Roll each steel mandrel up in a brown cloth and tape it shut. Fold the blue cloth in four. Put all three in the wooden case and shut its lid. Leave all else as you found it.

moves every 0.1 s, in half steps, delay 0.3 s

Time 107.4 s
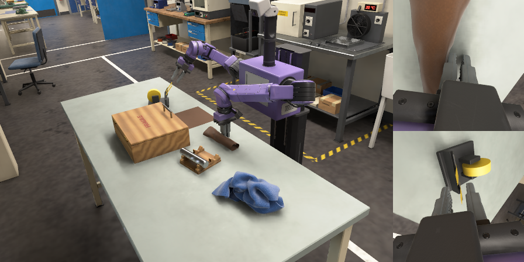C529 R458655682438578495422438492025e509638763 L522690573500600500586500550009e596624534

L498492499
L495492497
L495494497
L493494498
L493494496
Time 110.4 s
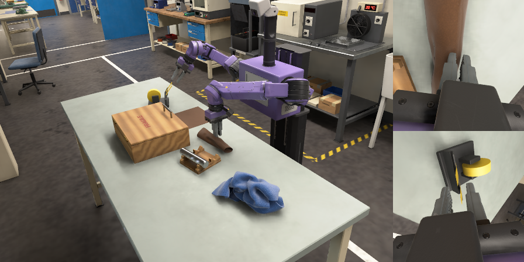C529 R458655682438578495422438492025e509638763 L512684567500600500586500550009e590622537

L493502496
L493502496
hold
hold
hold
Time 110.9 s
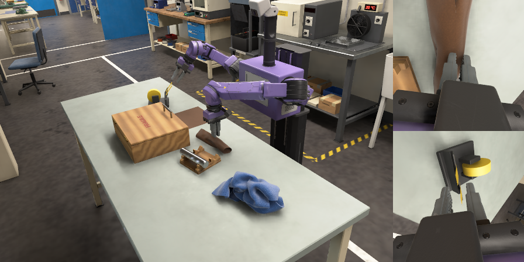C529 R458655682438578495422438492025e509638763 L510684566500600500586500550009e589622537

hold
L500494500
L498486501
L494480500501500502500
L492480500
L483486499
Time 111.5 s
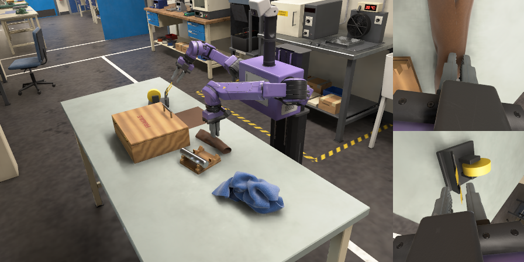C529 R458655681438578495422438492025e509638763 L510684565500600500586500550009e588622537

L474492495
L460498493
L451500489
L444500487
L444500487e454510519
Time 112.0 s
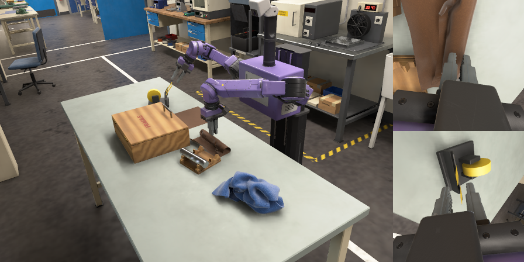C529 R458655681438578495422438492025e509638763 L506681565499600500586500550009e585621539

L449500490e457514516
L458502491
L471510492
L481518493
L488530495
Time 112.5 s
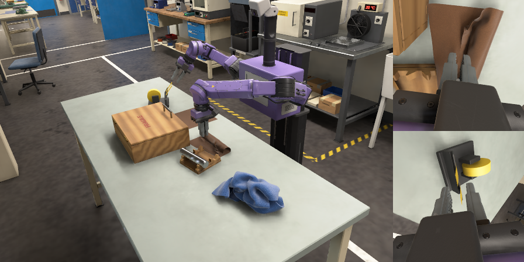C529 R458655682438578495422438492025e509638763 L495681563500600500586500550009e576623543

L491540496
L493540498
L496534499
L501522502
L505512505
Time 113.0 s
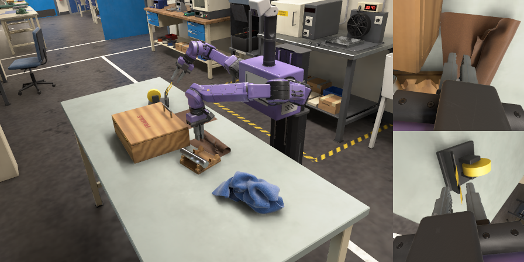C529 R458655681438578495422438492025e509638763 L491686561500600500586500550009e573626544

L512510507
L517510510
L522510510
L524510512
L522510510
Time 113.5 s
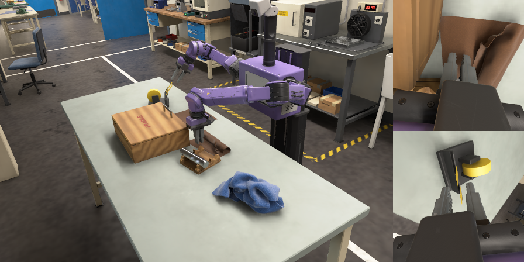C529 R458655682438578495422438492025e509638763 L491689562498600500586501551009e574626543

L517510508
L507500504
L505496503
L502494501
L502492499
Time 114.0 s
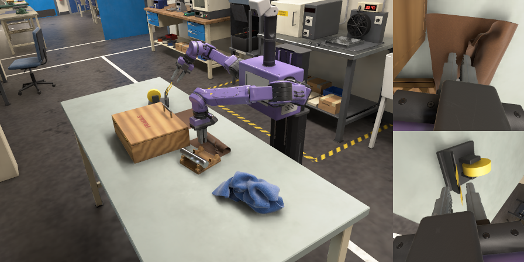C529 R458655681438578495422438492025e509638763 L495690564499600500586501550009e576625542

L500492500
L501490502
L502488501e501502498
L502488501
L504490501
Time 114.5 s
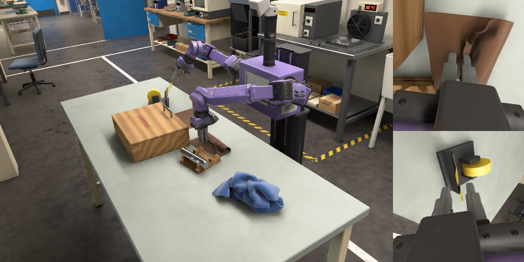C529 R458655681438578495422438492025e509638763 L496689564499600500586501550009e576625542

L504490501
L505490503
L505490503
L505490505
L505492505
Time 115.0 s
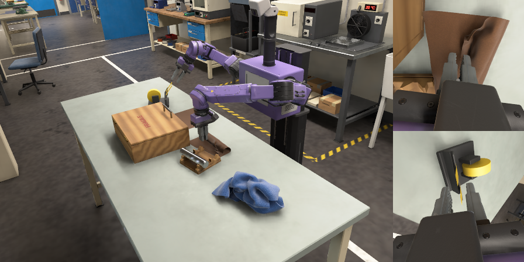C529 R458655681438578495422438492025e509638763 L496687564499600500586501550009e577624542

L507492504
L507494504
L509494504
L509496504
L509496504
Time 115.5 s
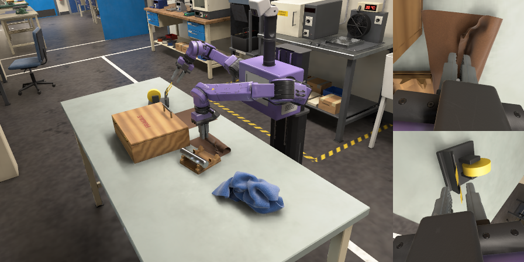C529 R458655681438578495422438492025e509638763 L497685565499600500586501550009e578623542

L510498505
L510498505
L510498505
L510500507
L510500507
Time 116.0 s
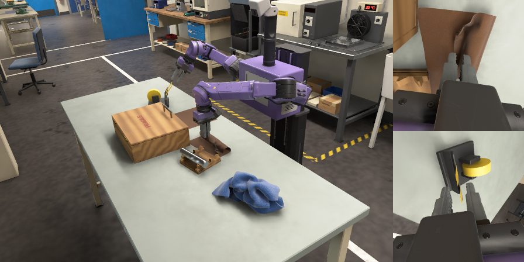C529 R458655681438578495422438492025e509638763 L499684566499600500586501550009e580622541

L512500507
L512500507
L512500507
L510500507
L510500505
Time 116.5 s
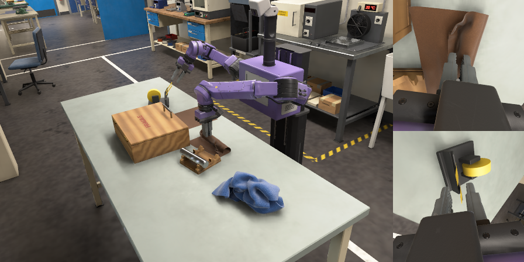C529 R458655682438578495422438492025e509638763 L502684568499600500586501550009e581622541

L507502504
L505502503
L502504501
L502504501
hold
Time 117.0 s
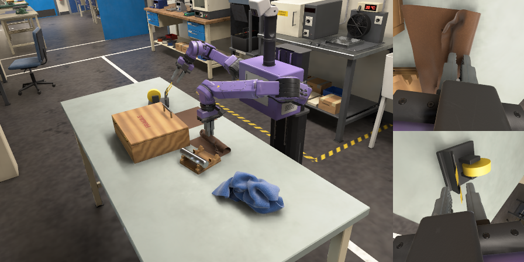C529 R458655682438578495422438492025e509638763 L504684569499600500586501550009e583621540

hold
hold
L500502500
hold
hold
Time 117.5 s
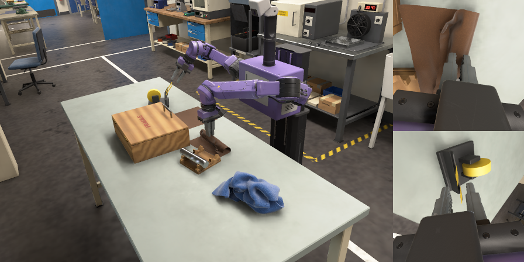C529 R458655682438578495422438492025e509638763 L504684569499600500586501550010e583621540

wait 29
L500504500
hold
L500504500501500498500
L502506499
L502506501
L505506503
L507506504
L510506505
L512506507
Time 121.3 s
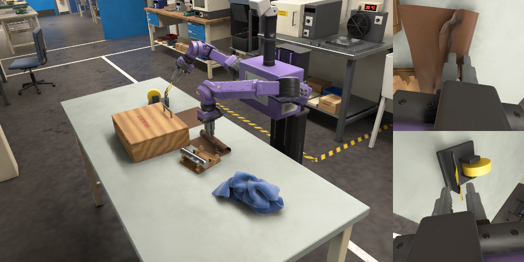C529 R458655682438578495422438492025e509638763 L504684569500600500586500550010e583621540

L512506507
L512506507
L512506505e507506494
L510506505
hold
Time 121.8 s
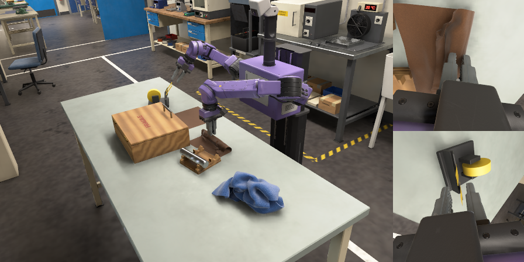C529 R458655682438578495422438492025e509638763 L507684571500600500586500550009e584621540

L504502501
L504498499
L505494496
L507490494500498500506
L509490493
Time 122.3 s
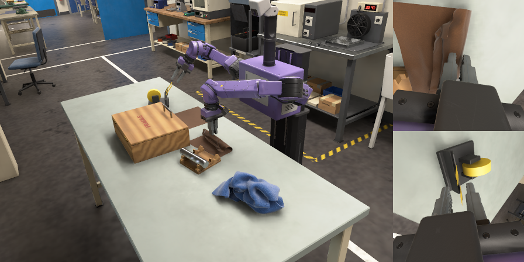C529 R458655682438578495422438492025e509638763 L508684571500600500586500550010e585621539

L512494492500500500517
L516498491
L520500490500500500514
L523502491
L521502492500500500506
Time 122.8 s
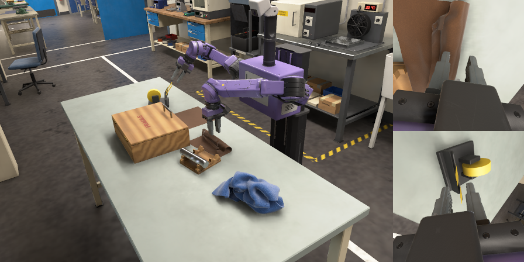C529 R458655682438578495422438492025e509638763 L510683570500600500586500551028e588621538

L517502493
L513502494
L504504493
L496504493
L490506493
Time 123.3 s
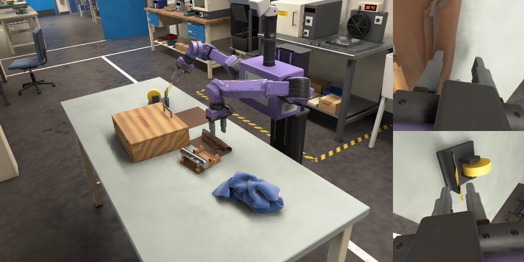C529 R458655682438578495422438492025e509638763 L514683568500600500586500551048e592621537

L485508492
L485508492
L488508493
L490508495
L493508496
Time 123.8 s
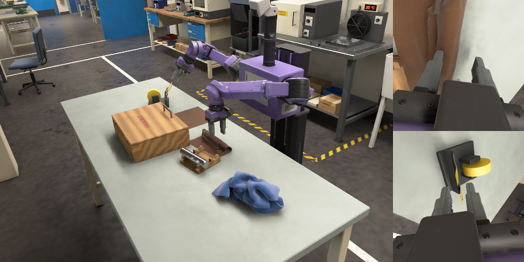C529 R458655682438578495422438492025e509638763 L512685567500600500586499550048e590622537

L495510497
L495510497
L497510497e495510497
L498510499e495510497
L498510499e497510497
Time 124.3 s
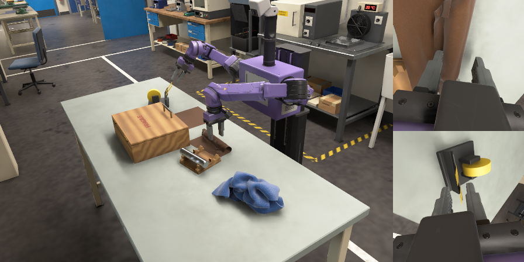C529 R458655681438578495422438492025e509638763 L510687566500600500586500551048e589623537

L498510499
L500512500
L502514499
L502512501
L502510499500500500496
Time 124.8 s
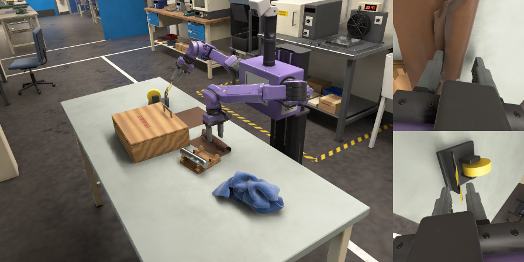C529 R458655682438578495422438492025e509638763 L510688565500600500586500551048e588624536

hold
L498502499500500500492
L495500497
L495500497500500500488
L495500497
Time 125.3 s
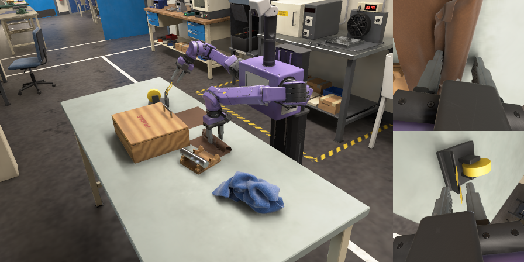C529 R458655681438578495422438492025e509638763 L510690565500600500586500551048e588625536

L495498497
hold
L498500499
hold
L500500500500500500464
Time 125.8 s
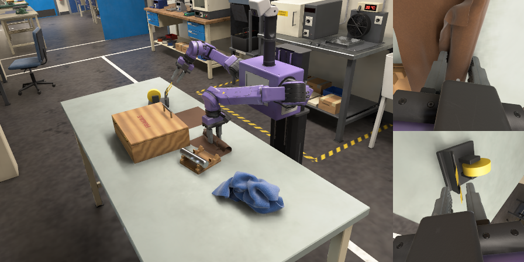C529 R458655681438578495422438492025e509638763 L509690565500600500586500551036e587625536

L500500500
hold
hold
hold
hold
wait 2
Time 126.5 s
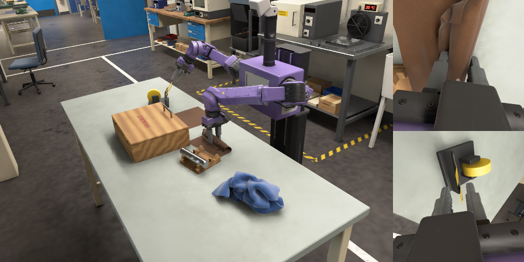C529 R458655681438578495422438492025e509638763 L509690565500600500586500551033e587625537

L500498500
hold
L500494500
L501492502
L502490501
L503488503
L507488504
L510490507
L515492510499500498500
L520492513501500496500
L525488516502500493500
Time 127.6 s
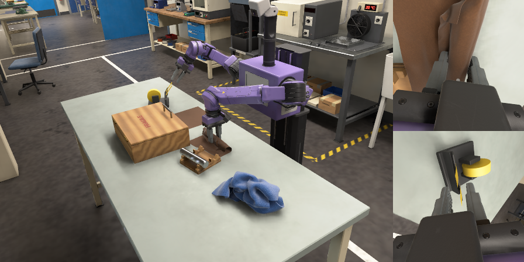C529 R458655681438578495422438492025e509638763 L510690565500600500586500551033e588624536

L530488518504500493500
L535488519504500493500
L537492521504500493500e515502494
L540494522504500493500e515502494
L540494524504500491500
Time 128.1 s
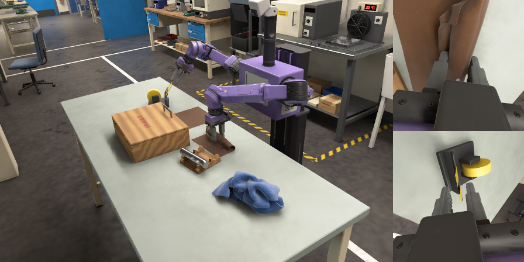C529 R458655681438578495422438492025e509638763 L515689568504600503586495550033e590623536

L540492524505500490500
L538492524505500490500
L535492521505500490500
L533494520505500490500
L530494518505500490500
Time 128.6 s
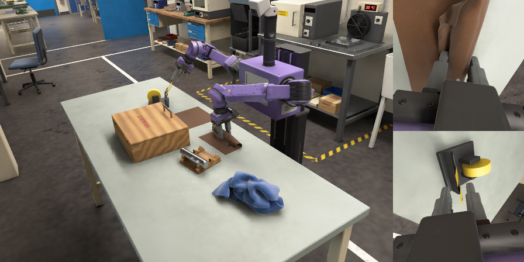C529 R458655681438578495422438492025e509638763 L523689573511599506586487550033e593623535

L527494515505500490500
L523494514505500490500
L518494512505500490500
L515496510505500490500
L515498508505500490500
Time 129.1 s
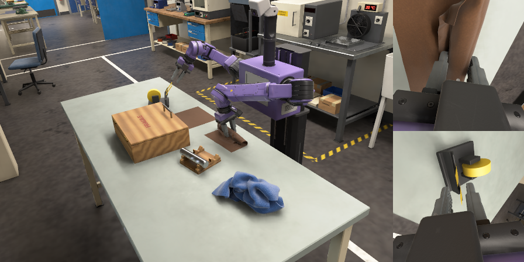C529 R458655681438578495422438492025e509638763 L529688576518598511584479549033e594622535

L512498507504500491500
L510498505502500493500
L505498505
L502498501
L498500501
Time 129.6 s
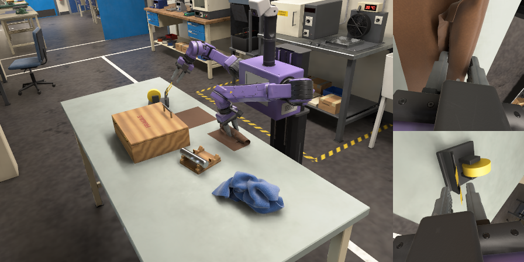C529 R458655681438578495422438492025e509638763 L532689578525596514583472549033e594622536

L498498499502500499500
L498498499
L498498499
hold
hold
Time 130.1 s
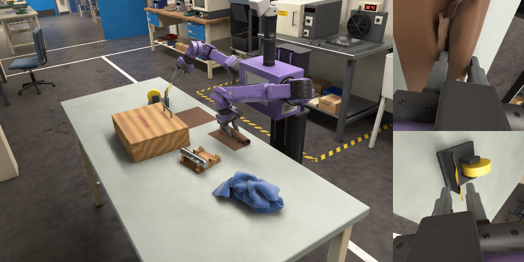C529 R458655681438578495422438492025e509638763 L532690578525596515582471548033e593622536

hold
L500502500499500502500
L500504500497500505500
L500504500496500507500
L500510500496500509510
L501510502498500507507
L500508500499500502508
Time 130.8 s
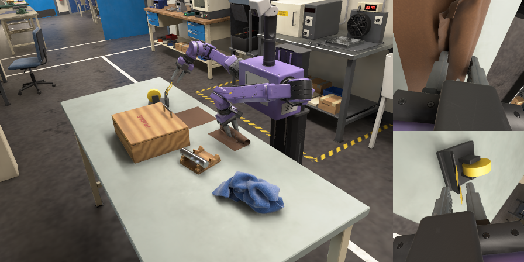C529 R458655682438578495422438492025e509638763 L532690578524596514583472549033e594622535

L500500500499500502500e503506497
L497496497497500503509
L495488495495500505500
L493482496496500507503
L493478498495500510500
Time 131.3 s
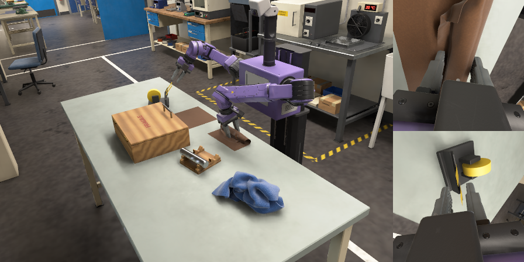C529 R458655682438578495422438492025e509638763 L532690578520597512584477549043e595623535

L496476499495500512497
L500476500493500512500
L502476499493500512496
L502478501493500512500
L505484503493500510489
